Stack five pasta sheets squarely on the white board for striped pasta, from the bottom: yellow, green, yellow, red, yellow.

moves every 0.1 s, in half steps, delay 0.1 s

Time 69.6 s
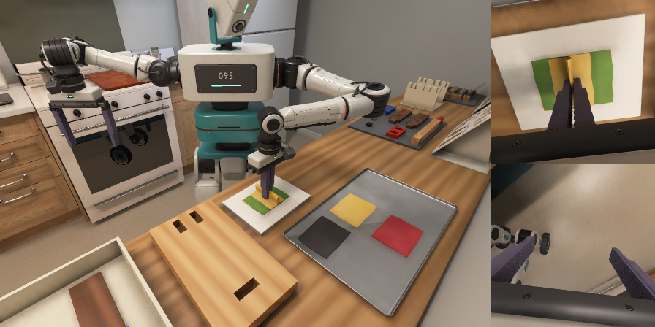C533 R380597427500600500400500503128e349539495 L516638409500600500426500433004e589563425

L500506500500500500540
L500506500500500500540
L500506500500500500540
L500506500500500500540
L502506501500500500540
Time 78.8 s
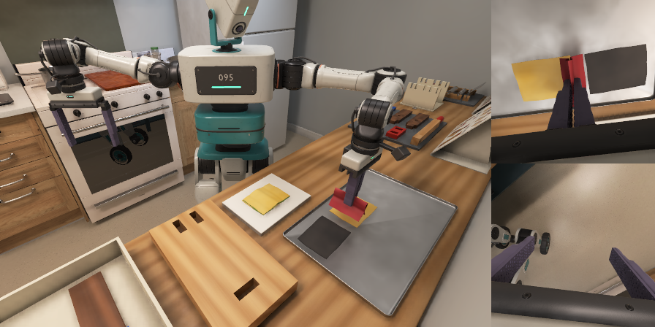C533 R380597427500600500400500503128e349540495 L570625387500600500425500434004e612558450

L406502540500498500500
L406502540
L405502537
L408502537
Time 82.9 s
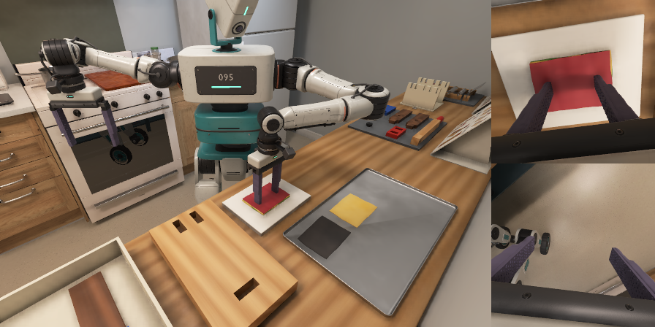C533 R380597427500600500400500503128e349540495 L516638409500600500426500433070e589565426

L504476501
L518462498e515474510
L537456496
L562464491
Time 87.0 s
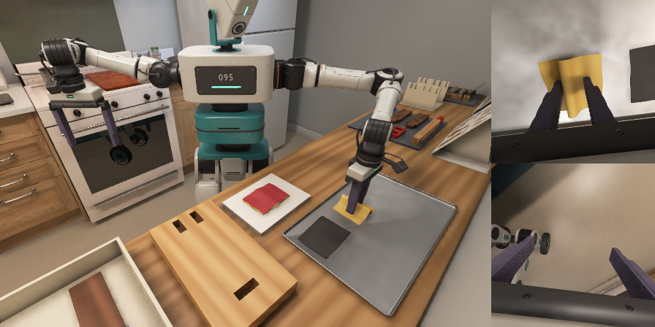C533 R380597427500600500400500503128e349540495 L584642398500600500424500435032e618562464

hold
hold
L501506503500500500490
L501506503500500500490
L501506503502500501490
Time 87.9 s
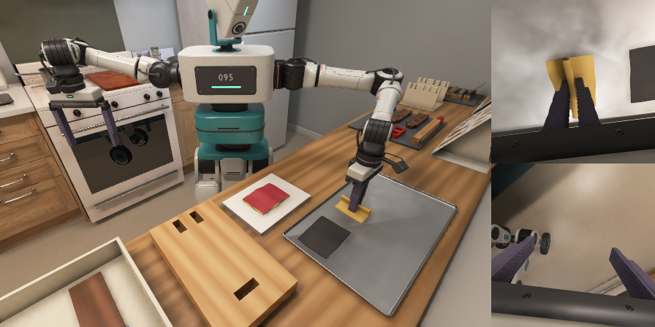C533 R380597427500600500400500503128e349540495 L584642398500600499424500435011e618562464

hold
hold
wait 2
L501506503502500501496
hold
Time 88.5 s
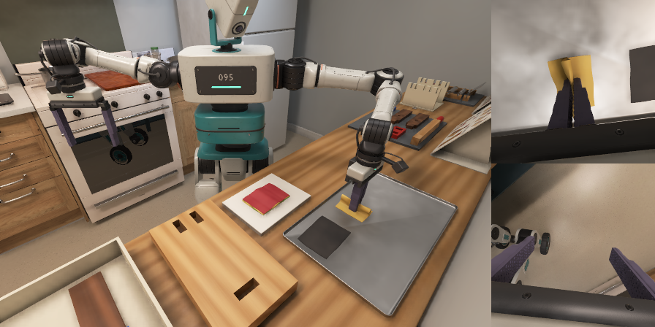C533 R380597427500600500400500503128e349540495 L584642398500600499424500435003e618562464

hold
L501506503501500498509
hold
hold
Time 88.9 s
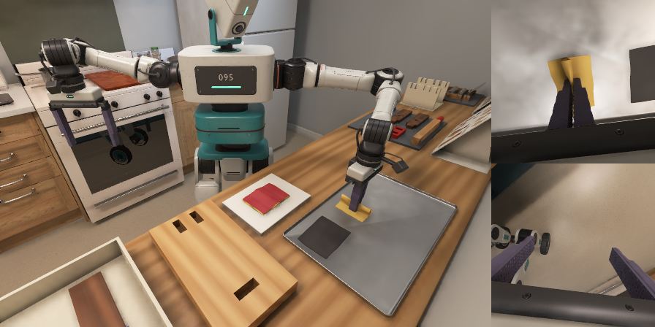C533 R380597427500600500400500503128e349540495 L584642398500600499424500434003e618562464

L501506503502500501500
hold
hold
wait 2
L501488503
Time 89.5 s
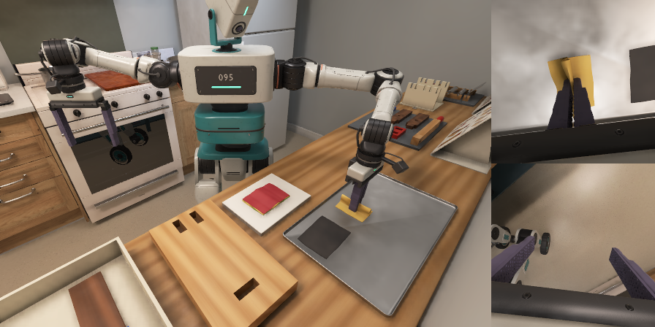C533 R380597427500600500400500503128e349540495 L584642398500600500424500434004e618562464

L499466502
L487444501
L472434505
L443440510
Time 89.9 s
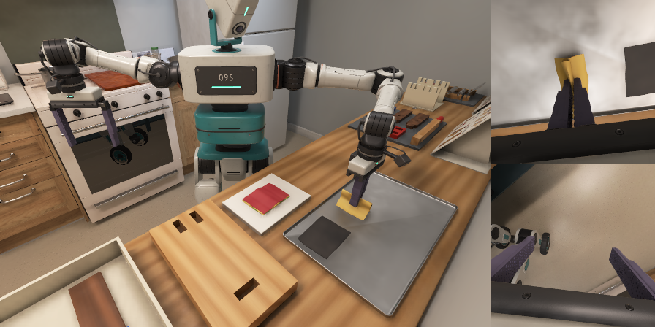C533 R380597427500600500400500503128e349540495 L583635398500600500425500434004e618561465

L416454514500498500500
L401474515e480490455
L395488516e473490443
L394498518e468496437
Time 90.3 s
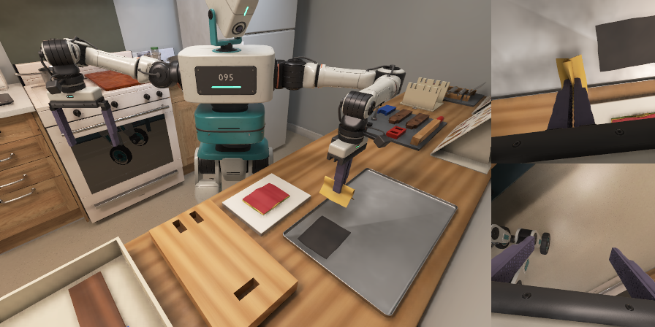C533 R380597427500600500400500503128e349540495 L566625401500600499425500434004e616559458

L394502518502498501500e461500433
L394504518e453498430
L397502517e451498433
Re502500501 L406502514e449496439
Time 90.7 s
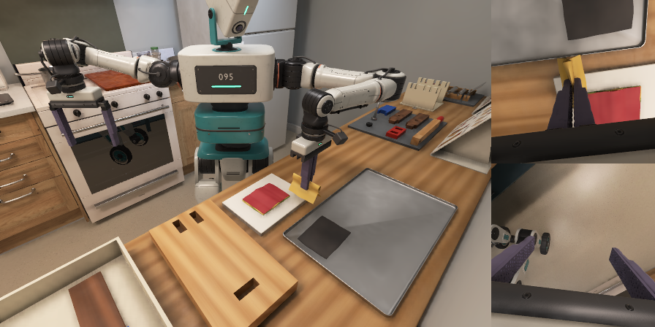C533 R380597427500600500400500503128e349540495 L543625405501600500426501433004e607558443

L415502512
L427500511
L441500509
L457502507
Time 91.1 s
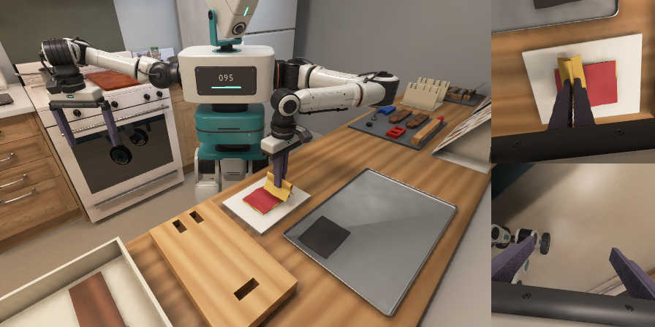C533 R380597427500600500400500503128e349540495 L523625408501600500426501433004e595558430

L468502505
L483500503
L494500501
hold
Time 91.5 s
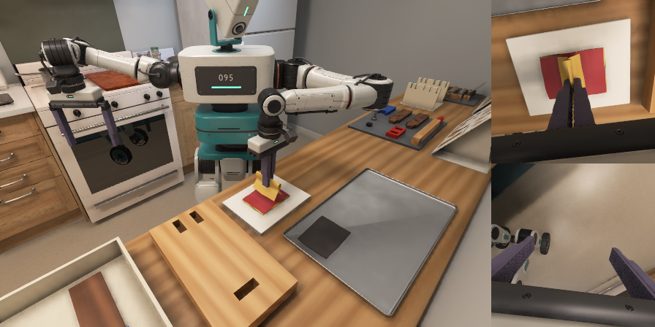C533 R380597427500600500400500503128e349540495 L516625409500600500426500433004e589558425

hold
hold
L502516501
L502532501
L501538498
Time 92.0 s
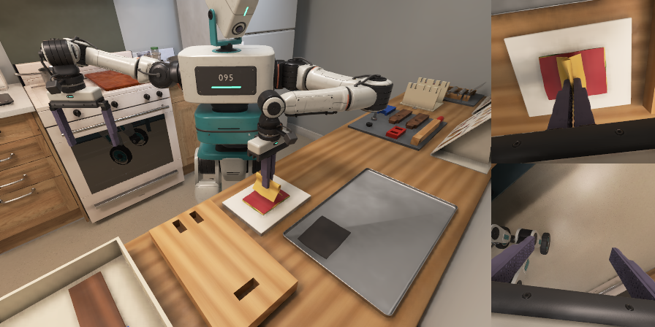C533 R380597427500600500400500503128e349540495 L516628409500600501426500433004e589559426

L498536499
L500530500
L500526500
L500520500
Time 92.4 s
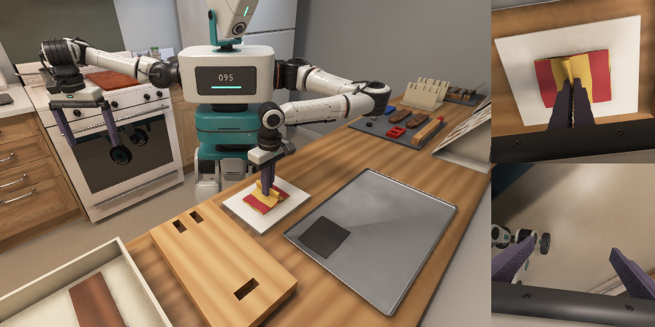C533 R380597427500600500400500503128e349540495 L516635409500600500426500433004e589562425

L500514500
L500508500
L500506500500498500540
L500506500500498500540
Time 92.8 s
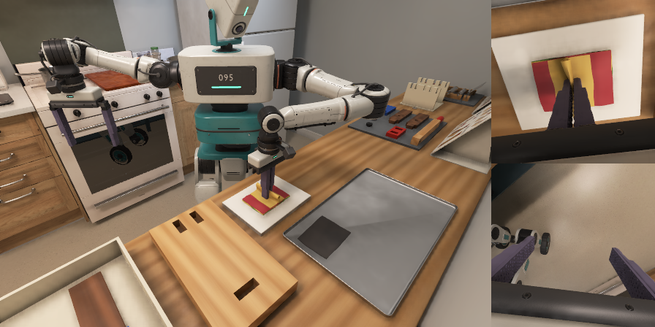C533 R380597427500600500400500503128e349540495 L516637409500600500426500433004e589564425

L500506500500500500540
L500506500500500500540
L502506501500500500540
L501506503500500500533
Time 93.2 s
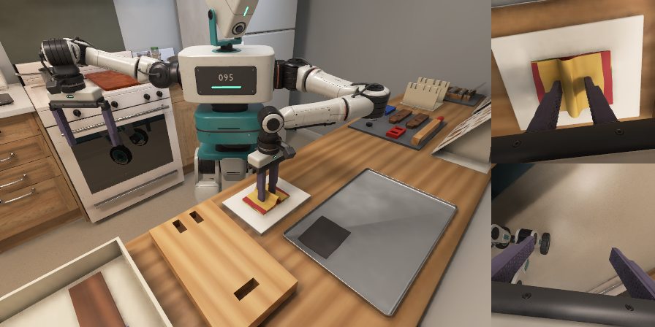C533 R380597427500600500400500503128e349540495 L516637409500600500426500433043e589564425

hold
hold
hold
hold
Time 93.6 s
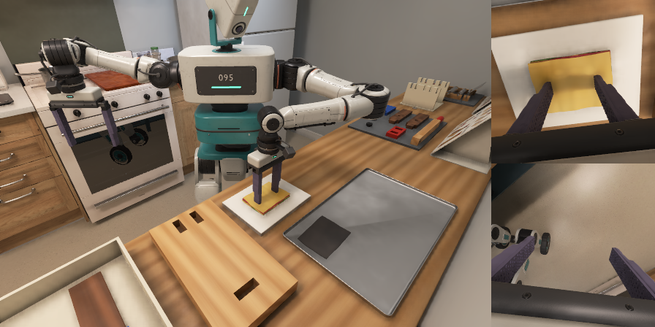C533 R380597427500600500400500503128e349540495 L516637409500600499426499433070e589564425

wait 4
L503508502
hold
hold
hold
L503490502
L503470502
L506448499
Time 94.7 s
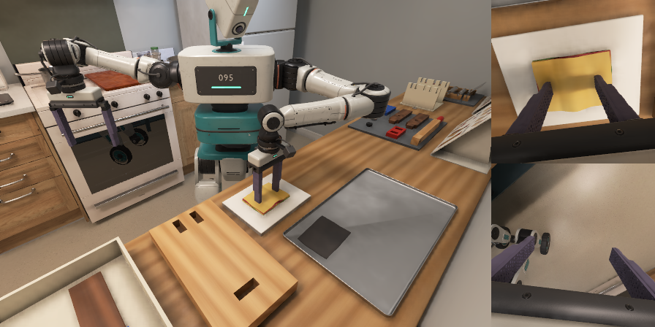C533 R380597427500600500400500503128e349540495 L516635409500600500426500433071e589564426

Re499500502 L511432498500500500540e510460507
L532422495500500500540
L554422491500500500540
L575438488501500498540
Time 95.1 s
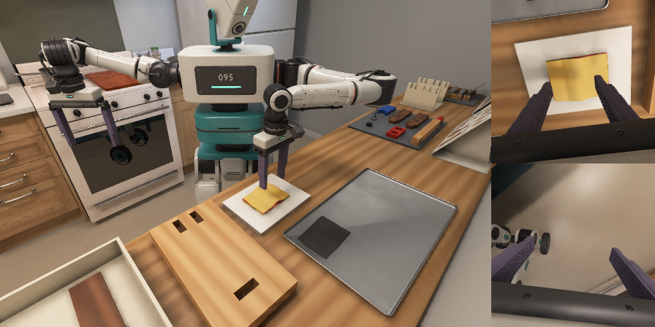C533 R380597427500600500400500503128e349540495 L521620408500600499426499432076e593556428

L587456486501500498540
L581468487
L570476489
L552482491
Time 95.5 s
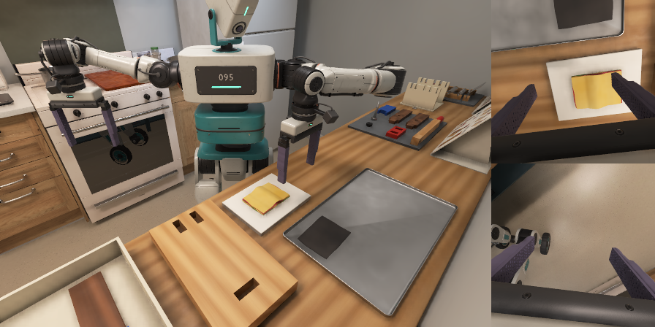C533 R380597427500600500400500503128e349540495 L539610406500600500426500432127e604553439

L535490495
L518496498
L506498499500500500500
hold
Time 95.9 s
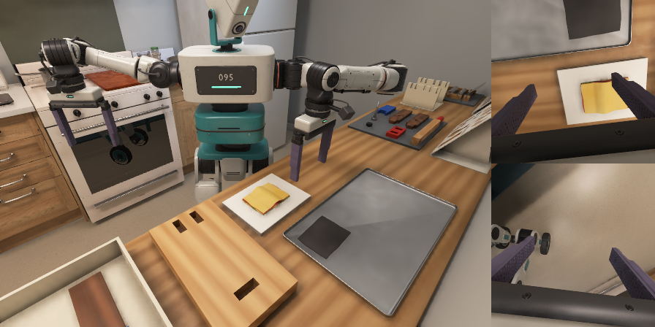C533 R380597427500600500400500503128e349540495 L546608405500600500426500433127e608553445

hold
hold
hold
hold
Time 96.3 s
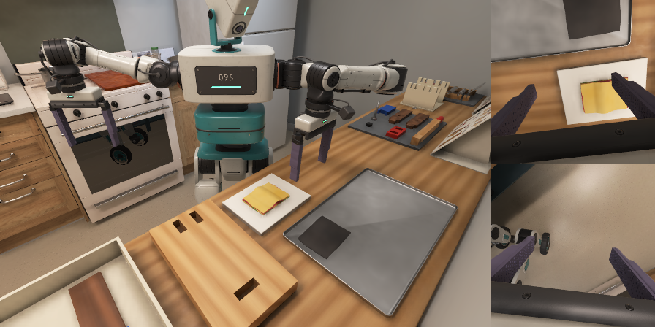C533 R380597427500600500400500503128e349540495 L546608404500600500426500433127e608553445

hold
hold
hold
hold
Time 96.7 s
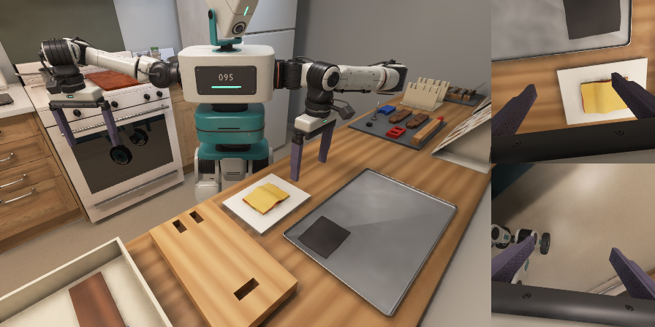C533 R380597427500600500400500503128e349540495 L546608404500600500426500433127e608553445

done
